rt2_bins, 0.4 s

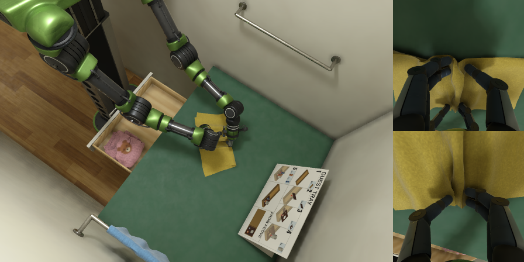R 593 -62 818, 1 -1 -100, 63 -78 2, 23, tips 0 -20 145, 12 20 146, -12 20 146. L 698 23 818, -1 1 -100, 63 -78 -1, 24, tips 0 20 145, 12 -21 147, -12 -21 146. Base. Camera 685 -501 2170, -10 33 -94, 85 51 9

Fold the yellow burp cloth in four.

0 128 128 128 128 128 128 255 128 137 124 128 119 125 128 120 125 129 128 128 128 128 128 255 128 109 120 128 142 123 128 142 124 128 128 128
